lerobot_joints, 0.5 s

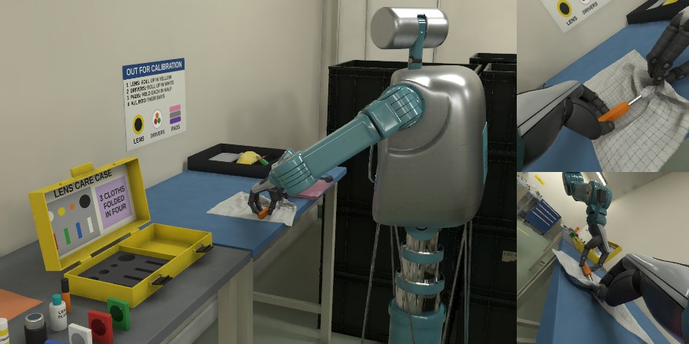R joints 64 42 -100 85 20 22 38, 486 -65 844, 23 57 -79, 29 73 61, 0, tips 15 45 122, 16 58 126, 4 52 124. L joints 60 32 -84 105 21 -65 85, 492 64 838, 1 -21 -98, -100 2 -2, 16, tips 16 -33 124, 21 -64 125, 4 -64 125. Torso joints 325. Base. Camera -212 1763 1462, 38 -89 -26, -92 -40 1
{"right_j1.pos": 64.1, "right_j2.pos": 42.3, "right_j3.pos": -99.6, "right_j4.pos": 85.0, "right_j5.pos": 20.4, "right_j6.pos": 22.4, "right_j7.pos": 38.5, "right_grip.pos": 0, "right_thumb_x.pos": 15.2, "right_thumb_y.pos": 45.3, "right_thumb_z.pos": 121.7, "right_index_x.pos": 16.5, "right_index_y.pos": 58.2, "right_index_z.pos": 125.6, "right_middle_x.pos": 4.0, "right_middle_y.pos": 51.8, "right_middle_z.pos": 123.8, "left_j1.pos": 59.8, "left_j2.pos": 32.2, "left_j3.pos": -83.9, "left_j4.pos": 104.6, "left_j5.pos": 20.8, "left_j6.pos": -64.5, "left_j7.pos": 85.2, "left_grip.pos": 17, "left_thumb_x.pos": 16.2, "left_thumb_y.pos": -32.9, "left_thumb_z.pos": 123.8, "left_index_x.pos": 20.9, "left_index_y.pos": -63.9, "left_index_z.pos": 125.2, "left_middle_x.pos": 4.2, "left_middle_y.pos": -64.4, "left_middle_z.pos": 125.4, "t1.pos": 325.5, "forward.pos": 0.0, "left.pos": 0.0, "turn_left.pos": 0.0}

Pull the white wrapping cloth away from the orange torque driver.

{"right_j1.pos": 64.3, "right_j2.pos": 42.9, "right_j3.pos": -99.8, "right_j4.pos": 85.2, "right_j5.pos": 20.3, "right_j6.pos": 22.7, "right_j7.pos": 38.7, "right_grip.pos": 0, "right_thumb_x.pos": 18.8, "right_thumb_y.pos": 65.6, "right_thumb_z.pos": 111.6, "right_index_x.pos": 19.9, "right_index_y.pos": 36.7, "right_index_z.pos": 116.6, "right_middle_x.pos": 4.7, "right_middle_y.pos": 46.2, "right_middle_z.pos": 120.9, "left_j1.pos": 59.8, "left_j2.pos": 32.1, "left_j3.pos": -84.0, "left_j4.pos": 104.4, "left_j5.pos": 20.7, "left_j6.pos": -64.5, "left_j7.pos": 85.2, "left_grip.pos": 1, "left_thumb_x.pos": 17.5, "left_thumb_y.pos": -53.8, "left_thumb_z.pos": 115.8, "left_index_x.pos": 20.3, "left_index_y.pos": -50.8, "left_index_z.pos": 121.1, "left_middle_x.pos": 4.5, "left_middle_y.pos": -56.3, "left_middle_z.pos": 122.3, "t1.pos": 325.4, "forward.pos": 0.0, "left.pos": 0.0, "turn_left.pos": 0.0}
